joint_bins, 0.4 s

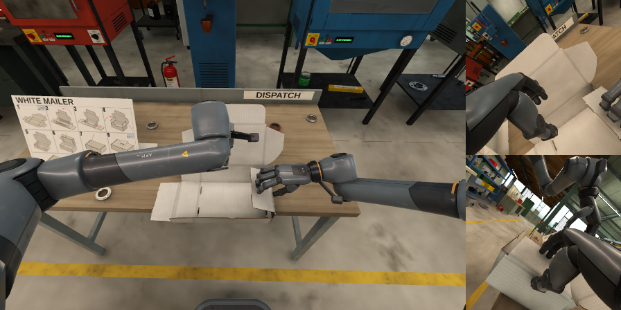R joints 49 69 -92 94 -1 47 47, 457 -114 895, 0 55 -83, -1 83 55, 50, tips 16 13 124, 27 80 125, 6 81 125, -16 80 121. L joints 54 45 -65 121 33 -86 78, 529 18 1003, -4 -1 -100, -100 7 4, 54, tips 17 -7 124, 26 -78 125, 6 -77 125, -15 -78 121. Torso joints 714. Base. Head 0 50. Camera 127 0 1465, 64 0 -77, 0 -100 0

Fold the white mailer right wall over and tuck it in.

128 128 128 128 128 128 128 128 128 128 128 128 128 128 128 128 128 128 128 128 158 120 149 97 159 122 105 107 128 124 128 128 131 128 128 130 128 128 130 128 128 128 128 128 128 128
